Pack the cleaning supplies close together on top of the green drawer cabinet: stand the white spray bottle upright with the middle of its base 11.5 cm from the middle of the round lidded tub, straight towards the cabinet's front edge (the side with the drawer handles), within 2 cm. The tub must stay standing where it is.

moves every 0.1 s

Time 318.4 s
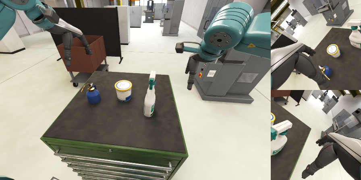C539 R552563340500600500532500595096t515488623i521606624m504606625e598523267 L443546352500600500468500405096t515512623i521394624m504394625e386541298

Lm500501500
L503500500500502500500t500494501i500506501m500506500
L509500501501505500500t500489501i500511501m500512500
L517501501501509501500t500488501i500512501m500512500
L526502502501514501500t500491500m500506500
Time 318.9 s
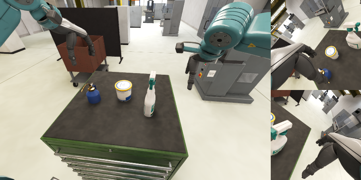C539 R552563340500600500532500595096t515488623i521606624m504606625e598523267 L447546352500600501461501408082t515502624i521405626m504404625e387541300

L531502503502517501500t500489501i500506501m500503500
L533503503502518501500t500498500i500501500m500503500
L533504502502519501500t500495500i500502500m500502500
L532504502502519501500t501483499i500510500m500506500
L532505502502518501500t500501500i500500499m500502500
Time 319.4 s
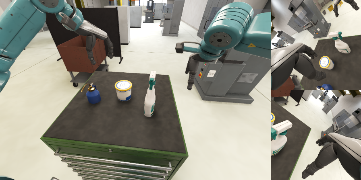C539 R552563340500600500532500595096t515488623i521606624m504606625e598523267 L466548354498600505430502428059t516486625i521415626m504411625e396542308

L533505502502518501500t500499500i500502500m500503500
L533506502503519501500t499510500i500496500m500499500
L532506503503519500500i500498500
L532506503502518500500
L532506502502518501500
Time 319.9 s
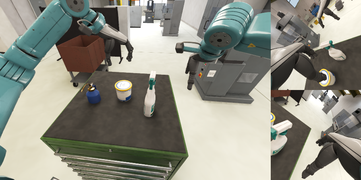C539 R552563340500600500532500595096t515488623i521606624m504606625e598523267 L484551355499600510410503456070t515495625i521411626m504410625e408544315

L532507502502518501500e523501510
L532507502502518501500e523500509
L532507502502518501500
L531507503503518501500
L532507503503518501500
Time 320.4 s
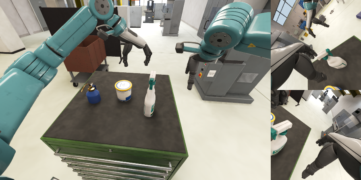C539 R552563340500600500532500595096t515488623i521606624m504606625e598523267 L501554357501599514401502489070t515496625i521411626m504410625e422544320

L531508502502518501500
L531508502502518501500
L531507503502518501500
L526506503502515501500
L518505502502511500500
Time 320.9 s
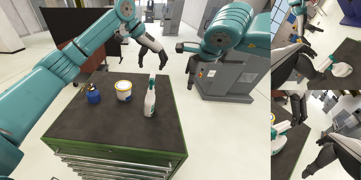C539 R552563340500600500532500595096t515488623i521606624m504606625e597523267 L516558358503599516402500520070t515496625i521411626m504410625e439544323

L510503501501506500500
hold
hold
hold
hold
L500508501t500498500i500502500m500503500
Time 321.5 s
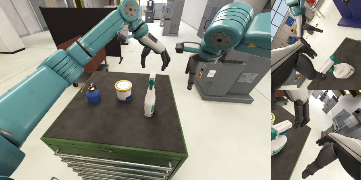C539 R552563340500600500532500595096t515488623i521606624m504606625e598523267 L518559358504599517403500523070t515496625i521411626m504410625e442544323

L500518502t500493500i500508500m500509500
L500525502t500490500i500511500m500512500
L500526502t500490500i500511500m500512500
L501521502t500490500i500512500m500512500
L500514501t500491500i500512500m500512500
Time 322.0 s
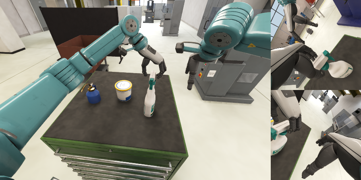C539 R552563340500600500532500595096t515488623i521606624m504606625e598523267 L518571359504599517403500523041t515483625i521426626m504427625e441550323

L500507500t500490500i500513500m500512500
Lt500489500i500513500m500512500
Lt500489500i500507500m500499500
Lt500488500i500507500
Lt501493497i500507497m500504498
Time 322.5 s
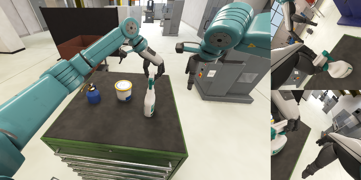C539 R552563340500600500532500595096t515488623i521606624m504606625e598523267 L518572359504599517403500523021t515471626i521436627m504433626e440551323

Lt502486494i499514494m500510497
L500501501t502480492i499519492m500512497
Lt503477492i499516494m500507498
L500499500t503476492i499516494
L500495500
L499489500m500507498
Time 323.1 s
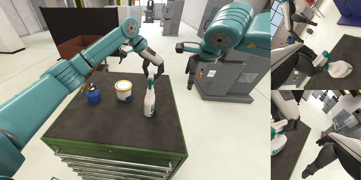C539 R552563340500600500532500595096t515488623i521606624m504606625e598523267 L518572360504599516403500523019t515472624i522439625m504439625e441551323

L497482498501496500500
L493478496501492500500e489488500
L488482494500488499500
L484486493500484499500
L478492493500482500500
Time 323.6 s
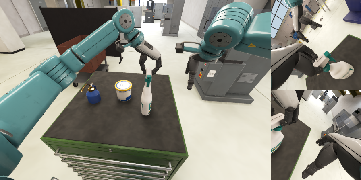C539 R552563340500600500532500595096t515488623i521606624m504606625e598523267 L514565358502598517400500510019t516472624i522439625m504438626e434548322

L474495493500482500500
L470497494500482500500
L467497496500482500500
L466497499499482500500
L466497502499482500500
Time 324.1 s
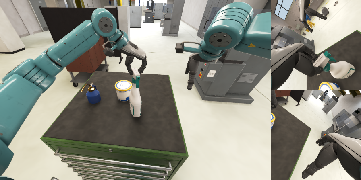C539 R552563340500600500532500595096t515488623i521606624m504606625e598523267 L497564356496598517404500473019t516472624i522439625m504438626e417549319

L467498505500482501500
L468498508500482501500t501477492m501508496
L471497509500482500500
L475498510500482500500
L480500509500483500500e488496494
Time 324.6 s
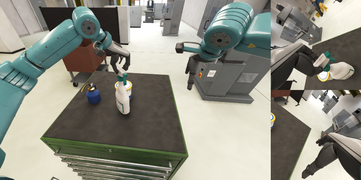C539 R552563340500600500532500595096t515488623i521606624m504606625e598523267 L482564359491599515416500445018t516472624i522439625m504438626e406549314

L485502507500484500500
L490503505500488501500
L495503503500493501500
L498501501500496500500
hold
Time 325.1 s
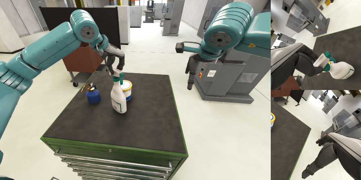C539 R552563340500600500532500595096t515488623i521606624m504606625e598523267 L475566363487599512431500428018t516472624i522439625m504438626e404548313

hold
L500497499
hold
L500497499
hold
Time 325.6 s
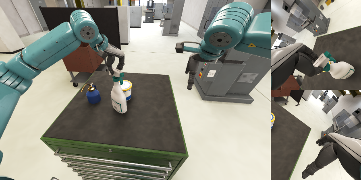C539 R552563340500600500532500595096t515488623i521606624m504606625e598523267 L475566363488599512431500427018t516472624i522439625m504438626e404548313

hold
L502500500
L503503501
L503505501
L503505501
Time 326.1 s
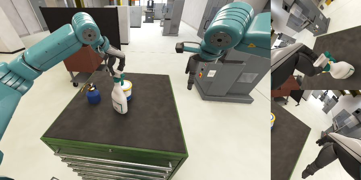C539 R552563340500600500532500595096t515488623i521606624m504606625e598523267 L476568363488599512431500427018t516472624i522439625m504438626e404549313

L502503500
L501501499
hold
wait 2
L500502500t500488497i499508497m500505498
Lt501500500i500501500m500501500
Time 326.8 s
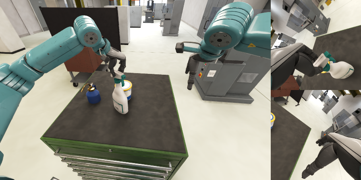C539 R552563340500600500532500595096t515488623i521606624m504606625e598523267 L476570364488598512431500428019t515473624i521439625m504438626e404550313

L499502499t500501500i500499500m500499500
Lt500501500i500498500m500498500
Lt500501500i500498500m500497500
L500501500t500502500i500497500m500497500
L500495499t500508500i500490500m500490500
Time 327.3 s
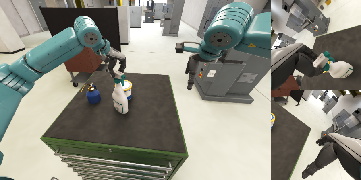C539 R552563340500600500532500595096t515488623i521606624m504606625e598523267 L476570363488599512431500428025t515475624i522436626m504435626e404550313

L500486496t500512500i500482499m500486500
L499474489t500516500i499479499m500484500
L498466481t500517500i500482500m500483500
L495467472t500514500i500488500m500486499
L492474466t500508500
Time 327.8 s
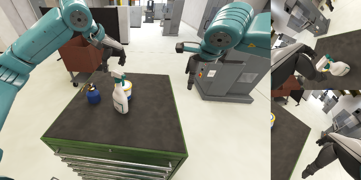C539 R552563340500600500532500595096t515488623i521606624m504606625e598523267 L475557356488598512431500428070t515496625i521410625m504412626e404545313

L492484471
L495492481
L498497492
hold
L500500500
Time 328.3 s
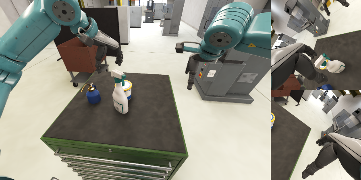C539 R552563340500600500532500595096t515488623i521606624m504606625e598523267 L473552347488599512431500428076t515499625i521408625m504408625e401543311

hold
hold
hold
hold
hold
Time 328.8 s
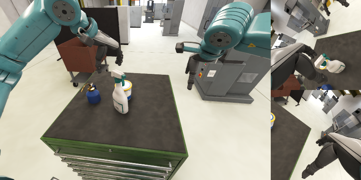C539 R552563340500600500532500595096t515488623i521606624m504606625e598523267 L473552347488599512431500428076t515499625i521408625m504408625e401543311

done
